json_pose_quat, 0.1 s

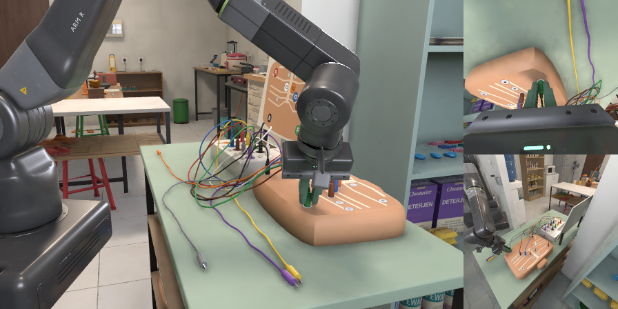R 130 -525 79, 50 3 -86, -5 100 0, 11. Camera -551 -450 342, 96 9 -26, 10 -100 0
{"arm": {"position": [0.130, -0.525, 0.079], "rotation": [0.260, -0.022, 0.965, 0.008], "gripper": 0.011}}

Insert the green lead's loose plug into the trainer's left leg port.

{"arm": {"position": [0.129, -0.525, 0.082], "rotation": [0.262, -0.023, 0.965, 0.007], "gripper": 0.026}}
